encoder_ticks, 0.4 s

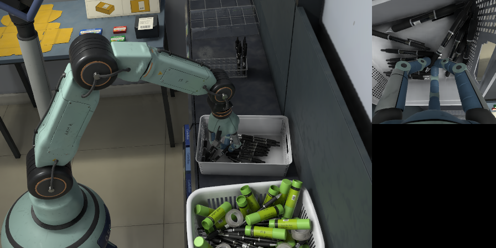R joints -17 19 100 -1 49 -116, 477 157 37, 7 5 -100, -69 72 -1, 7, tips 0 -16 147, 7 6 146, -7 6 146. Torso joints 292. Base. Camera 436 -744 1012, -6 72 -69, 100 1 -8
1849,2269,3187,2042,2605,728,7,0,-16,147,7,6,146,-7,6,146,292,0,0,2048

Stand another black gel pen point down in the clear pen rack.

1837,2250,3083,2020,2773,755,0,0,-10,144,2,1,142,-1,1,143,293,0,0,2048
